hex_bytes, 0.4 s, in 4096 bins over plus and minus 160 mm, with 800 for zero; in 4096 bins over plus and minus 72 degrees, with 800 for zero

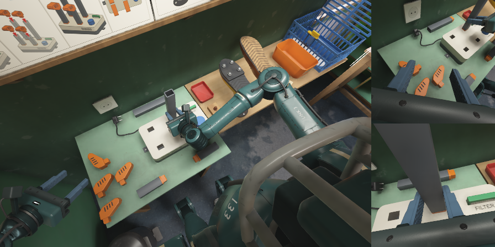R -46 666 365, -44 48 75, 86 0 51, 34. L -325 552 74, 25 61 75, 95 0 -32, 64. Base. Camera 797, 1 90 43, 100 -2 0

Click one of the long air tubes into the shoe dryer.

8018008007FE7FA8028718008008008008008006BC800800800
